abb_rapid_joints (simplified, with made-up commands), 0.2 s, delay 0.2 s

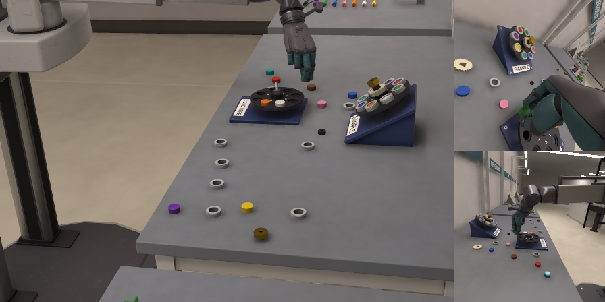R joints -11 84 209 -37 -77 83, 781 32 93, -1 0 -100, 41 -91 0, 17, tips 14 30 122, 24 61 123, 6 62 123, -8 30 71, -17 31 63. Torso joints 708. Base. Camera 1008 -1847 831, -21 87 -45, 98 20 -7
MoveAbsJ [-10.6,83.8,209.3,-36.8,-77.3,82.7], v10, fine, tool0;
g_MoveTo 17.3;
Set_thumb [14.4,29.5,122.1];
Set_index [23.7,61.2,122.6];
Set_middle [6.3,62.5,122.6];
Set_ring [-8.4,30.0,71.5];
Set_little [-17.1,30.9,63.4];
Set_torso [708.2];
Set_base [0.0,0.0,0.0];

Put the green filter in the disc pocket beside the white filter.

MoveAbsJ [-5.6,81.8,179.0,-37.0,-72.9,79.8], v800, fine, tool0;
g_MoveTo 2.5;
Set_thumb [14.9,35.7,120.3];
Set_index [23.2,58.4,122.7];
Set_middle [6.2,59.7,121.4];
Set_ring [-8.6,30.1,69.7];
Set_little [-16.3,31.1,64.1];
Set_base [0.0,0.1,0.0];
